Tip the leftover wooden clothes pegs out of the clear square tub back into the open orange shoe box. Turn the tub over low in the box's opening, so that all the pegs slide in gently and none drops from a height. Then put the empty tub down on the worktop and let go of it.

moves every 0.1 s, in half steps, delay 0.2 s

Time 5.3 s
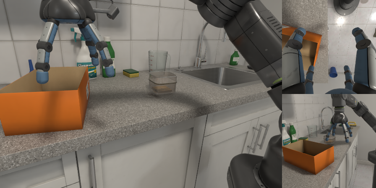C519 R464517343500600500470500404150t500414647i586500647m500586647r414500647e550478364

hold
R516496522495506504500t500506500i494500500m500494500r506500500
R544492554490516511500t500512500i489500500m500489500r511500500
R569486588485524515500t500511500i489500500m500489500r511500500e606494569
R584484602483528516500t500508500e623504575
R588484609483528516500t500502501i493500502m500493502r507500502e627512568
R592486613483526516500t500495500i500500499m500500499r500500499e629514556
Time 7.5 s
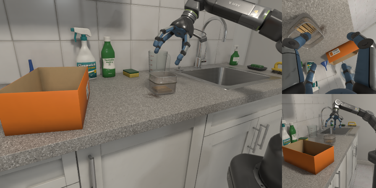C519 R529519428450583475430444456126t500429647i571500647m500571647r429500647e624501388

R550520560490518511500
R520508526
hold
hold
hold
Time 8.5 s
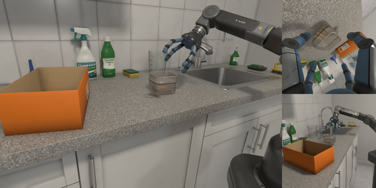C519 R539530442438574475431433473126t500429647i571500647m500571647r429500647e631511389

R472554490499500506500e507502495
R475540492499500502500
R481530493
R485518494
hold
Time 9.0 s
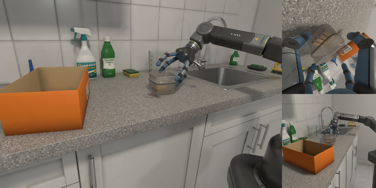C519 R532544440434571474434430474126t500429647i571500647m500571647r429500647e634516389

hold
R500500500
hold
Ri491500500m500491500r509500500
Ri484500502m500484502r516500502
Ri484500501m500484501r516500501
Ri485500500m500484500r515500500
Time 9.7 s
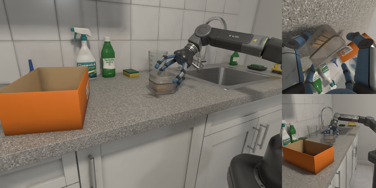C519 R531545440435571474434430474122t500429647i567500647m500567647r433500647e633516390

Ri484500499m500485499r516500499
Rm500486499
Ri485500499m500488500r515500499
Rm500489500
Rm500491500
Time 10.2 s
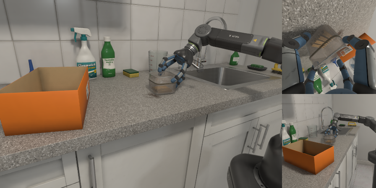C519 R531545440435571474434430474100t500429647i558500648m500544647r442500648e633516390

hold
hold
hold
R490474497499500502500
R476448494501498503500
R449422485506494501500
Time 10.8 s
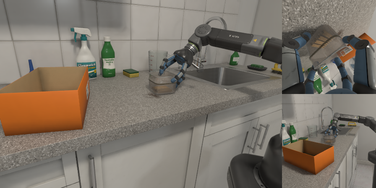C519 R531545440435571474434430474089t500428647i558500648m500534647r442500648e633516390

R423412476515486497500
R400410466528476494500
R389412463539470491500
R383418460545466492500
R379422455546466490500
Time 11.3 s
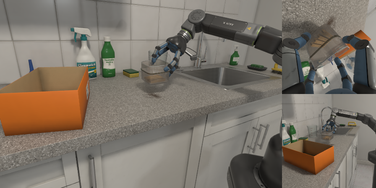C519 R519530436437574475435433464089t500428647i558500648m500534647r442500648e624508392

R377428454546468490500
R382436454544472489500
R417456468531480493500
R461478484515490497500
R492494498
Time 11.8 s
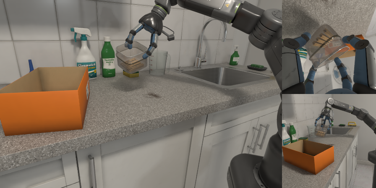C519 R493514426448585488445456429089t500428647i558500648m500534647r442500648e600493392

hold
hold
R456482484515492497500
R413464468531482492500
R375452451543476486500
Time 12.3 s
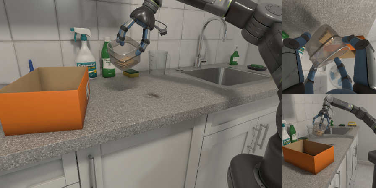C519 R488511424450586491448462424089t500429647i558500648m500534647r442500648e595491391

R370456451547476484500
R369466448548474482500
R371476449549474483500
R375492451550472481500
R379512451551472479500
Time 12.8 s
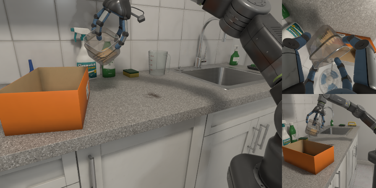C519 R465503416458590509459490409089t500429647i558500648m500534647r442500648e570485383

R393540454550470477500
R407564458549470476500
R424584465547468475500
R438594468545468474500e463520481
R453596473544470476500e479514489
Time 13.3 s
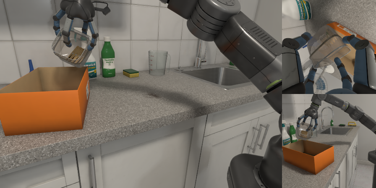C519 R440507406468588535482530406089t500429647i558500648m500534647r442500648e544488369

R465588477542472479500e486508493
R474572480542476484500
R482558482542480488500
R489542483542484493500
R490532484541486494500
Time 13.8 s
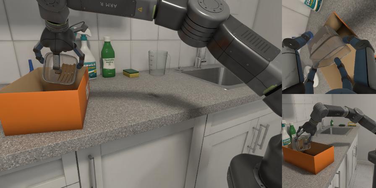C519 R430527401472577557510561421089t500429647i558500648m500534647r442500648e538491366

R492524485539490498500
R493520487537494499500
R492514489534496504500e490508497
R494508490531498505500e488518505
R494506490529500508500e488524510
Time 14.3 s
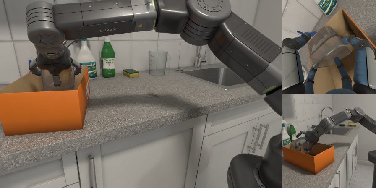C519 R428534398468558575519582445089t500429647i558500648m500534647r442500648e538489365

R494504490528500510500e487518504
R495500493530500511500e487518502
R495496493530498511500e488520505
R495486493528498510500e489516503
R493478492527498509500e492514503
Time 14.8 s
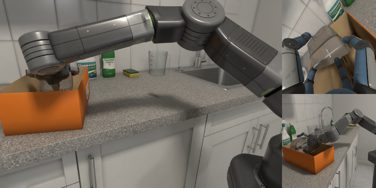C519 R426534396465537586514593466089t500429647i558500648m500534647r442500648e535493365

R496482495519498507500
hold
R500496500504500502500
hold
hold
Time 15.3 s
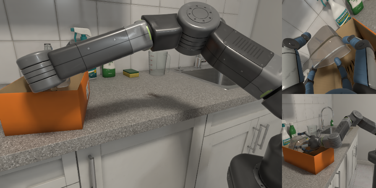C519 R425531395461520590508598482089t500429647i558500648m500534647r442500648e534496366

R503474506483502493500
R508452511463504485500
R512446515445504480500
R514464516436502480500
R514476521432504487500
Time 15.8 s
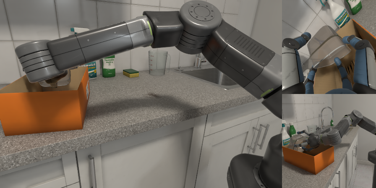C519 R426527396463528589511596474089t500429647i558500648m500534647r442500648e535494366

R515476523429510497500
R517472524431518507500
R523462525434524515500
R533450528439530522500
R549434532445534528500
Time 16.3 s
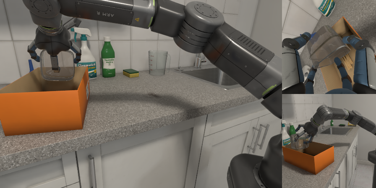C519 R429521399471571564515570430089t500429647i558500648m500534647r442500648e536495368

R567420537446538530500
R583416541446538530500
R602430546444536530500e587474554
R619456553445536528500e615484573
R635484557444534525500
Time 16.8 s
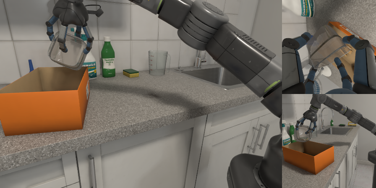C519 R440507406468588536483532407089t500429647i558500648m500534647r442500648e542493372

R642510556445534523500
R645530555447532520500
R643544554448530518500
R641554553450528514500
R640562552450530514500
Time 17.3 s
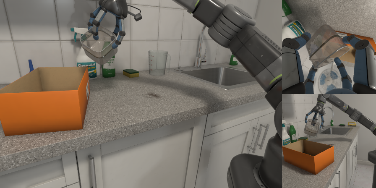C519 R468504417456590508456487411089t500429647i558500648m500534647r442500648e571494390

R636568550452530514500e643562520
R634572549451530513500e643542498
R631576548451532513500e637526479
R629580547449534512500e627534473
R626586543452534511500e615536470
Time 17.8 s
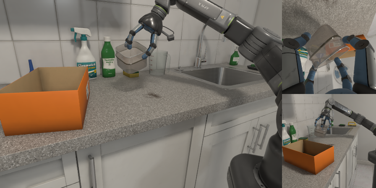C519 R498517429446583486442451435089t500429647i558500648m500534647r442500648e604507398

R619590539457532509500e600542468
R599586531472522506500e579534469
R576578524485512503500e557520473
R547564513e534510482
R528550508498502499500
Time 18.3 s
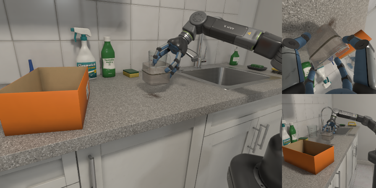C519 R525535438435571475435430471089t500429647i558500648m500534647r442500648e629515392

R512532504
hold
hold
hold
Ri510500500r490500500
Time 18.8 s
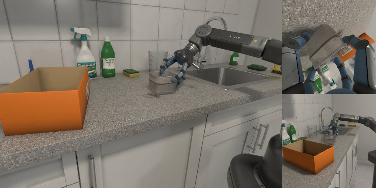C519 R531545440434570474434429474089t500429647i558500648m500534647r442500648e634517390

Ri508500500r492500500
Ri510500500r490500500
Ri508500500r492500500
Ri506500500r493500500
Ri506500500r494500500
Ri506500500r494500500
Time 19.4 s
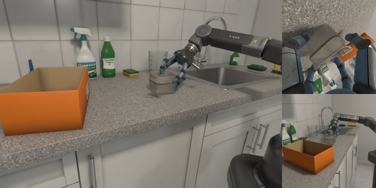C519 R531545440434571474434429474089t500429647i568500648m500534647r433500648e634517390

Ri506500500r494500500
Ri506500500r494500500
Ri506500499r494500499
Ri506500499r494500499
Ri505500499r495500499
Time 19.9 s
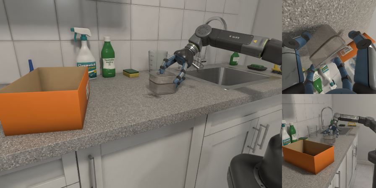C519 R531545440434571474434429474089t500429647i577500648m500534647r423500648e634517390

Ri504500499
R504494502t500502500i487500500m500525501r513500500
R523470508501500498500t500497500i492500500m500541500r509500500
R545440517503500495500t500491500i499500499m500543499r501500499
R560416522503500490500t500485500i512500499m500534498r488500499
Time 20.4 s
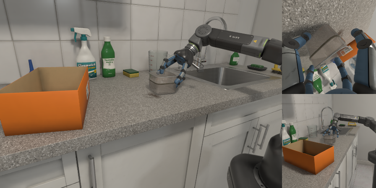C519 R531545440434571474434429474092t500429647i581500647m500537648r419500647e634517390

R560406522505500487500
R559402521505500487500
R553408519504500488500r498500500
R536436512
R517468507
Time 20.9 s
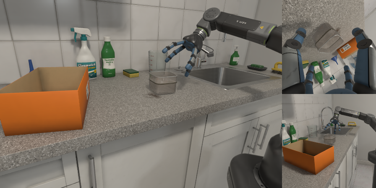C519 R543529444439576476429435472150t500414647i586500646m500586647r414500646e632508388

hold
hold
hold
hold
hold
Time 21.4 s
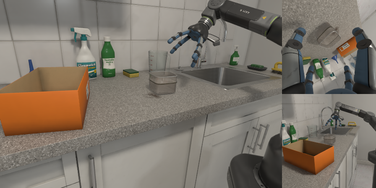C519 R548520446441578477428437472150t500414647i586500646m500586647r414500646e629504387

hold
hold
hold
hold
hold
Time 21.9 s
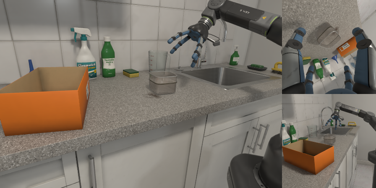C519 R548520446441578477428437472150t500414647i586500646m500586647r414500646e629504388

hold
hold
hold
hold
hold
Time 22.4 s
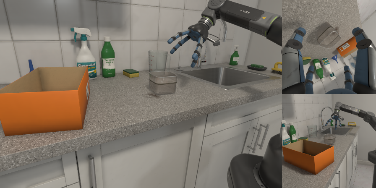C519 R548520446441578477428437472150t500414647i586500646m500586647r414500646e629504388

done
